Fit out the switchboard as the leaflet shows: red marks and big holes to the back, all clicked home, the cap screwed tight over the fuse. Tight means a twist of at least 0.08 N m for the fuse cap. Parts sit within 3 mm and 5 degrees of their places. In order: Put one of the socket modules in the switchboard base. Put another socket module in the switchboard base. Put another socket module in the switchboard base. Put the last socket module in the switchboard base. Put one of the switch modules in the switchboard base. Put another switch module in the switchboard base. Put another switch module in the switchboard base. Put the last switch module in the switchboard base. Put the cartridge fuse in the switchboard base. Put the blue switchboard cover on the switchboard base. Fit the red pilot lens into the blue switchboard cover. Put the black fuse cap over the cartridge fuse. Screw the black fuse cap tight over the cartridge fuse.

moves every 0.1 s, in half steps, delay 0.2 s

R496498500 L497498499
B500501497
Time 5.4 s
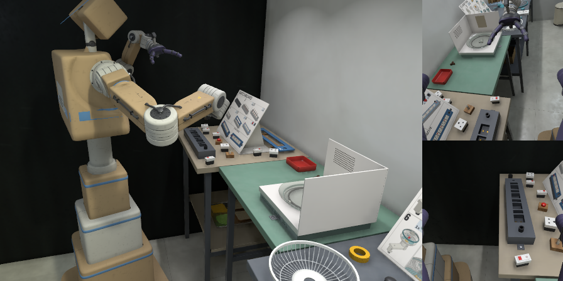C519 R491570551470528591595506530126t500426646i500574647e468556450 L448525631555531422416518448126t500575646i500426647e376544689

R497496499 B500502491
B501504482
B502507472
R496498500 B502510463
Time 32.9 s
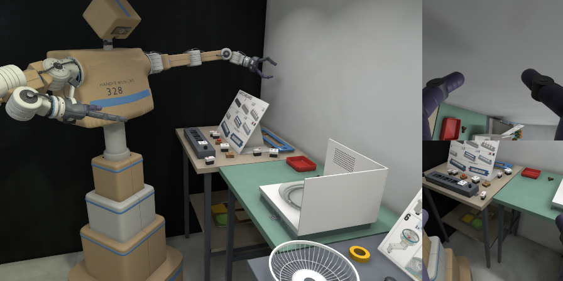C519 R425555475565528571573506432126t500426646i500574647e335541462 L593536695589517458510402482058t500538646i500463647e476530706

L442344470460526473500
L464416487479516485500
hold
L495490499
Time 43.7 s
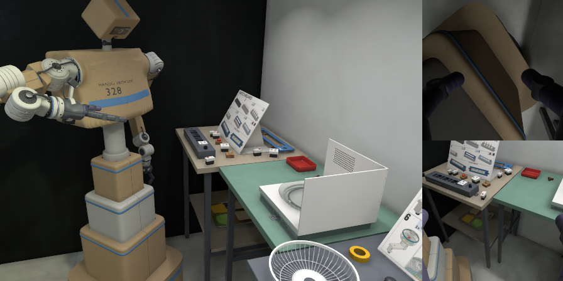C519 R424555475565528571573506432126t500426646i500574647e335541462 L403711650484598507588511546058t500538646i500463647e391594671

B500499519
B499499524
B499499529
L501500502 B500499534
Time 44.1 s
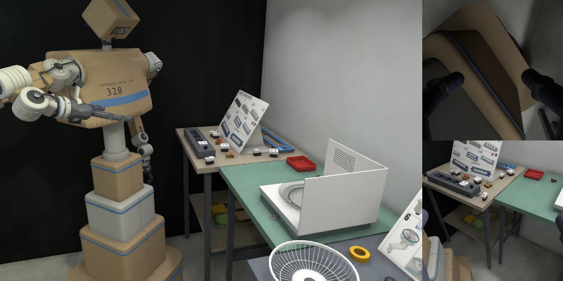C519 R429555476562528573575506434126t500426646i500574647e340541459 L401711651483598506586511550058t500538646i500463647e388594671

B500499538
B499498543
B499498548
B499498552
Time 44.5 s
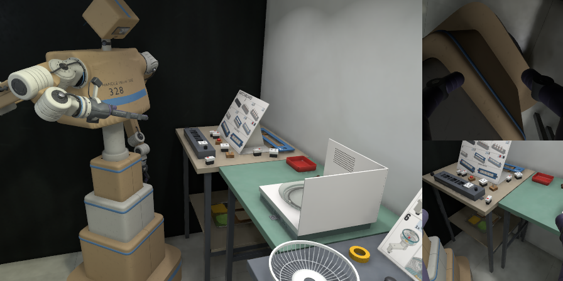C519 R439555480555528579581506442126t500426646i500574647e353541455 L395711651483598505581511558058t500538646i500463647e380594670

B499498556
B499497559
B499497563
B499497567
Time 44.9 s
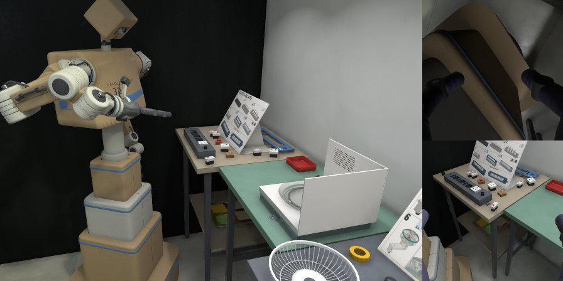C519 R455555489542528586589506455126t500426646i500574647e373541451 L386711651482598502572511569058t500538646i500463647e368594668

B499497569
B499497572
B499497576
B499497579
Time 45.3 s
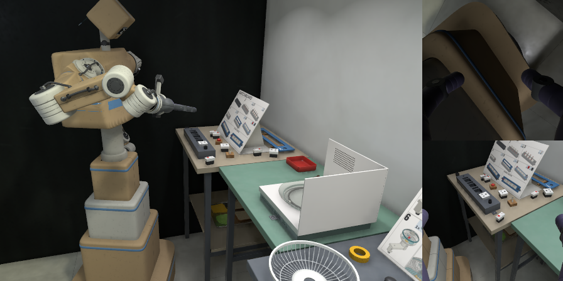C519 R473555503525528593596506473126t500426646i500574647e400541451 L374711649482598499557511581058t500538646i500463647e354594662

L498498501 B499497581
B499496584
B499496585
B499496587
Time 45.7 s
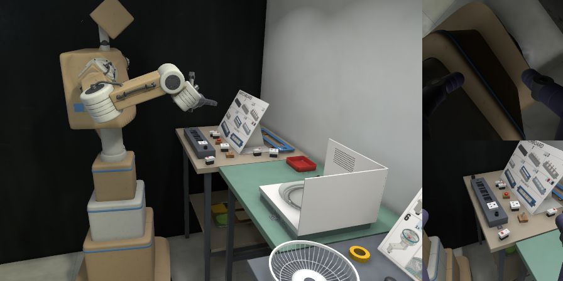C519 R491555524503528596600506495126t500426646i500574647e432541456 L361711644483598495537511592058t500538646i500463647e338594652

B499497589
B499497589
B499496590
B499496589
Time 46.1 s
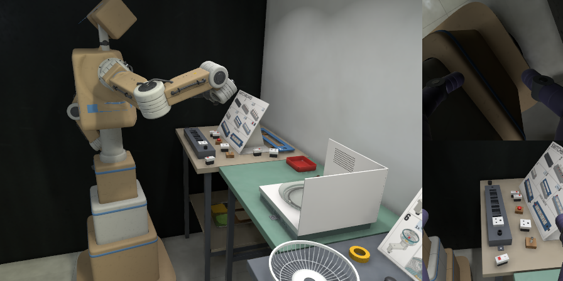C519 R504555551479528594598506520126t500426646i500574647e464541471 L348711635485598491513511599058t500538646i500463647e324594636

B499496589
B499496591
B499496589
B499497588
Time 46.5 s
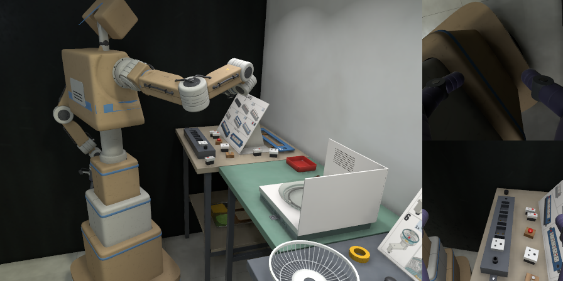C519 R510555582455528585589506545126t500426646i500574647e492541494 L338711622488598487486511598058t500538646i500463647e314594617

B499497589
B499497585
B499496586
B499496583
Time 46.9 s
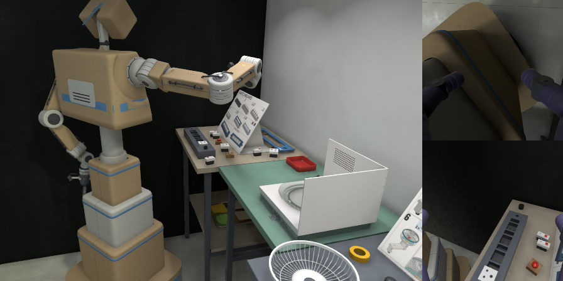C519 R508555613435528571574506566126t500426646i500574647e513541523 L331711607492598484462511592058t500538646i500463647e310594597

B499497581
B499497579
B499497577
B499497573
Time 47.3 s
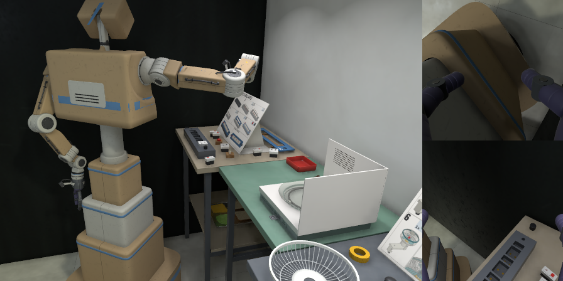C519 R499555641420528553556506582126t500426646i500574647e526541555 L329711593495598483441511580058t500538646i500463647e310594577

B499497571
B499497567
B499498562
B499498559
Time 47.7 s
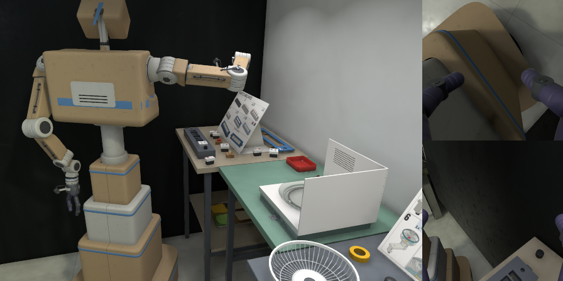C519 R485555663410528534537506593126t500426646i500574647e530541585 L330711579499598482425511565058t500538646i500463647e315594560

B499498555
B499498550
B499498548
B499498543
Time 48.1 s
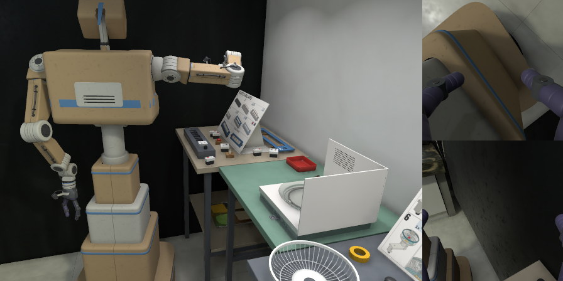C519 R471555678406528518520506598126t500426646i500574647e529541609 L332711569503598482415511551058t500538646i500463647e321594547

B499498539
B500498533
B500499528
B500499524
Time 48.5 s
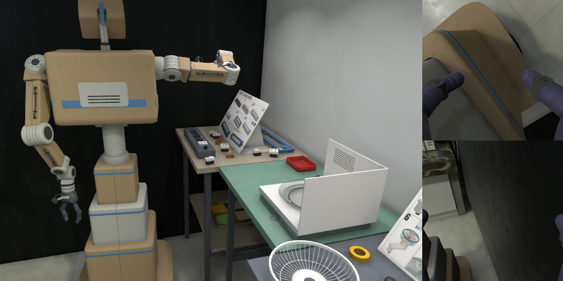C519 R459555688404528506508506600126t500426646i500574647e525541627 L336711561505598483409511539058t500538646i500463647e327594539

B499499518
B500500514
B500500508
B500499504
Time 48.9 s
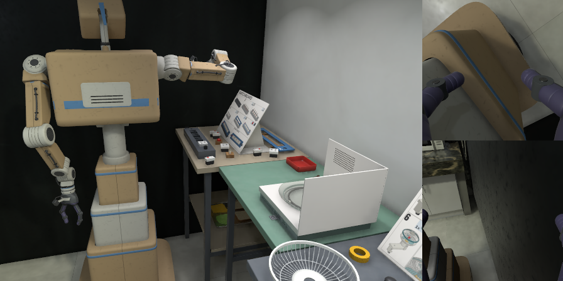C519 R452555693404528499500506600126t500426646i500574647e522541636 L338711557506598483406511533058t500538646i500463647e331594534

B500492501
B500479500
B500466500
B500456500
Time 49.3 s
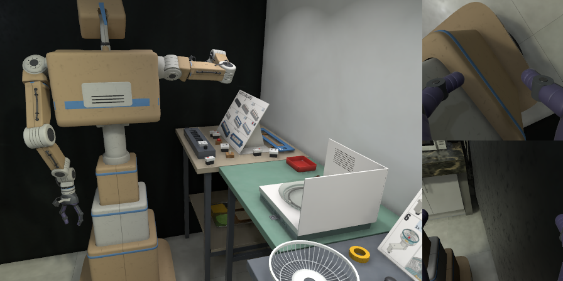C519 R450555694404528497499506600126t500426646i500574647e522541639 L339711557506598483406511531058t500538646i500463647e333594534

B500451500
B500452500
B500457500
B500469500
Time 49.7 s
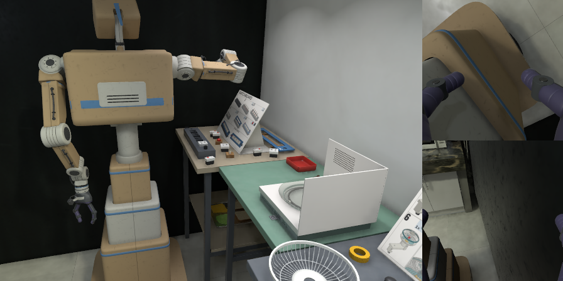C519 R468555698404528497499506600126t500426646i500574647e539541643 L356711561506598483406511531058t500538646i500463647e350594538

B500483500
hold
hold
hold
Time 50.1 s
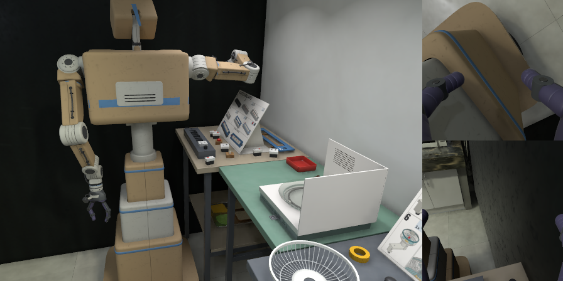C519 R481555702404528497499506600126t500426646i500574647e551541646 L369711564506598483406511531058t500538646i500463647e362594541

hold
hold
hold
hold
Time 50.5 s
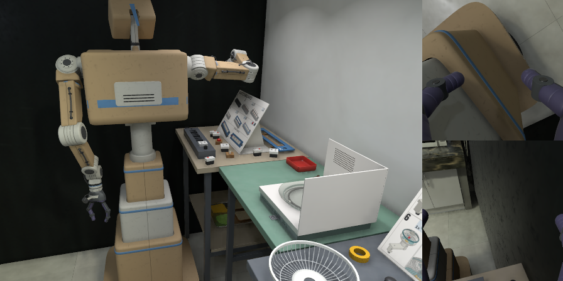C519 R480555701404528497499506600126t500426646i500574647e552541646 L369711564506598483406511531058t500538646i500463647e363594541

hold
R498504497 L499504498
R499516498e500518500 L499518498e501518502
R499532498e500534500 L500534500e500536500
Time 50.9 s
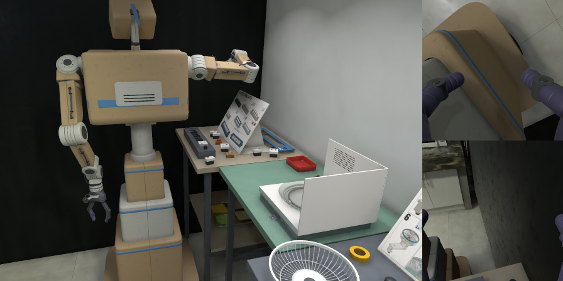C519 R480555701404528497499506600126t500426646i500574647e552541646 L369711564506598483406511531058t500538646i500463647e363594541

R498546497e502546499 L499548498e499548503
R498552497e501548497 L499552498e500550507
R498546497e502546499 L499548498e500546504
R498542497e500544500 L499544498e500544500
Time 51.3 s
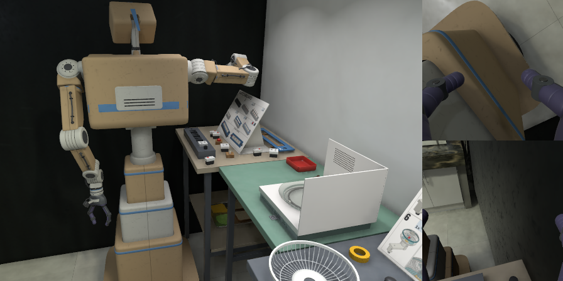C519 R481562701404528497499506600126t500426646i500574647e552547646 L369718564506598483406511531058t500538646i500463647e362601542

R498538497e500542500 L499540498e500542500
R499536498e502538499 L499538498e500540500
R498532497e500540500 L500534500e501538495
R498516497e501528502 L500518500e503526489
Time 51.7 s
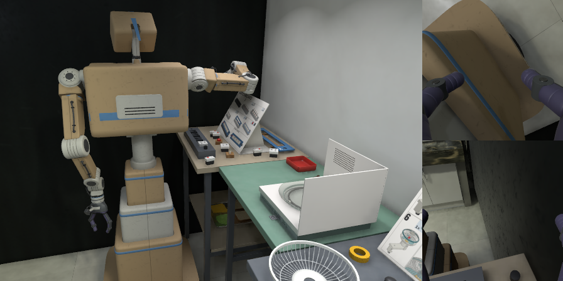C519 R481572701404528497499506600126t500426646i500574647e552557646 L369728564506598483406511531058t500538646i500463647e362610543

hold
hold
hold
hold
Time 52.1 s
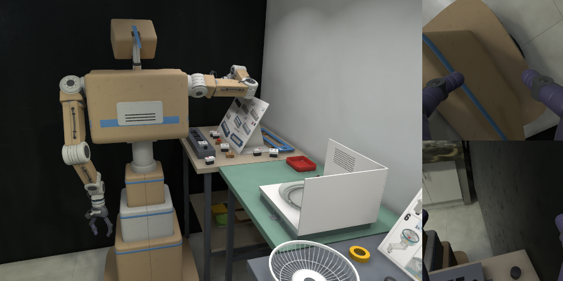C519 R481576701404528497499506600126t500426646i500574647e552563646 L369732564506598483406511531058t500538646i500463647e363615541

R498504485501498495500t500502500i500498500
R500510469504496488500t500512500i500488500
R505520450505492478500
R511528437507488470500t500511500i500489500e523432449
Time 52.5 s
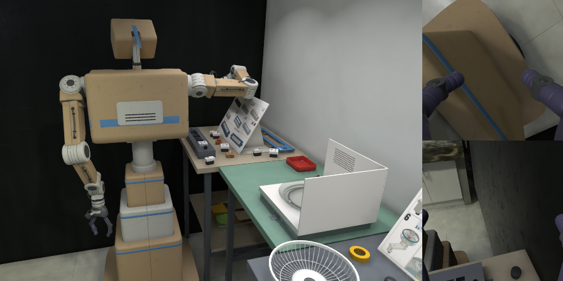C519 R481577700404529497498505600126t500426646i500573647e552562645 L369732564506598483406511531058t500538646i500463647e362615541

R516532434508484467500t500507499i500490499e516422457 Le500500500
R521532438508480467500t500506500i500489500e504436476
R526532450506476468500t500505500i500489500e494432494
R527526460506474471500t500506500i500488500
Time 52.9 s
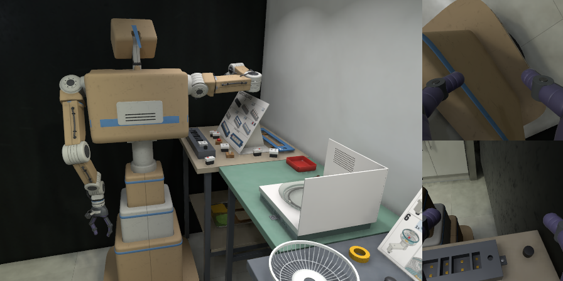C519 R483583689412547492492501600103t500440646i500559647e556551637 L369732564506598483406511531058t500538646i500463647e362615541

R525524468507472473500t500507500i500489500
R525520476508470474500t500508500i500489500
R526518482509470476500t500508500i500495500
R527516486510468478500t500508500i500495500
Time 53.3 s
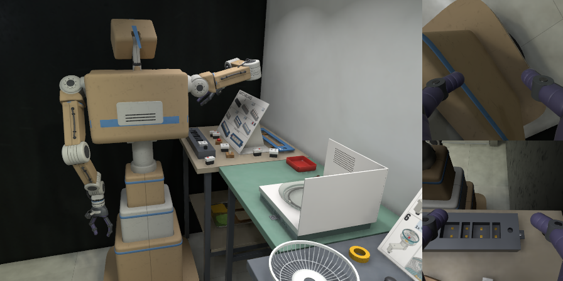C519 R489590680426565480474500597082t500447646i500545647e553535637 L369732564506598483406511531058t500538646i500463647e362615541

R524514490511468479500t500508500
R523512495512468481500t500508500i500497500
R522510498513468483500t500507499i500484497
R522508501514468485500t500503500i500499500
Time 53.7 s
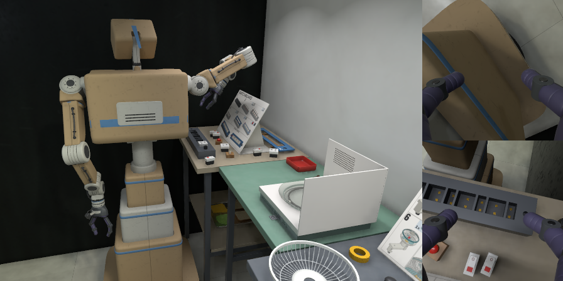C519 R495594677443577471453499588066t500457646i500539647e546522642 L369732564506598483406511531058t500538646i500463647e362615541

R520506502515468486500
R519504505516466488500
R519502507516466488500
R517500509517466490500
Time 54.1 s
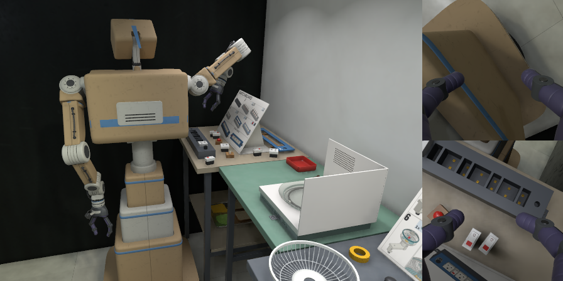C519 R501597678460585467433497574055t500463646i500534646e538513646 L369732564506598483406511531058t500538646i500463647e362615541

R518500510518466491500
R518498510516468492500
R518496510516466492500e490492503
R516496511516464492500e499500503
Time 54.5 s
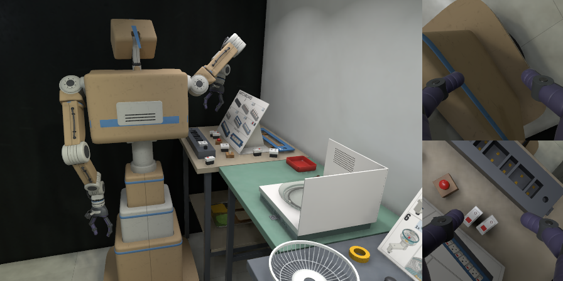C519 R505598680474592470416494555058t500462646i500537647e532508648 L369732564506598483406511531058t500538646i500463647e362615541

R516494511516464495500e503500501
R516494511516464495500e498496497
R515494510516464495500e503500493
R514494508514466496500e505500492
